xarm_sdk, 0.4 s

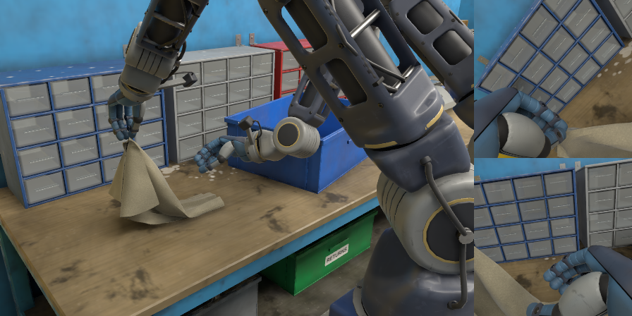R 709 107 1042, 39 75 -53, 91 -41 8, 29, tips 13 18 105, 17 60 105, 3 60 105, -11 61 102. L 767 232 1122, 10 -2 -99, -99 -6 -10, 0, tips 12 -41 101, 17 -46 104, 3 -45 103, -10 -43 102. Camera 27 586 1393, 71 -60 -38, -65 -76 0
right.set_servo_cartesian([708.7, 106.7, 1042.5, 171.5, -57.8, 72.6])
right.set_gripper_position(309)
right.move_thumb(12.6, 18.4, 104.8)
right.move_index(17.3, 60.4, 105.0)
right.move_middle(3.5, 60.3, 105.5)
right.move_ring(-10.5, 61.4, 101.9)
left.set_servo_cartesian([766.8, 232.3, 1122.1, -174.3, -1.6, -86.7])
left.set_gripper_position(0)
left.move_thumb(11.9, -41.3, 100.6)
left.move_index(17.2, -45.8, 104.3)
left.move_middle(3.2, -45.1, 103.4)
left.move_ring(-10.3, -43.0, 101.9)

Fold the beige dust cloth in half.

right.set_servo_cartesian([702.6, 177.3, 1009.4, 180.0, -72.6, 62.5])
right.set_gripper_position(311)
right.move_thumb(12.8, 18.4, 104.8)
right.move_middle(3.5, 60.4, 105.4)
right.move_ring(-10.5, 61.5, 101.9)
left.set_servo_cartesian([766.9, 232.0, 1121.8, -174.3, -1.6, -86.7])
left.move_thumb(14.2, -49.0, 96.8)
left.move_index(16.8, -37.6, 101.0)
left.move_middle(3.4, -43.0, 102.5)
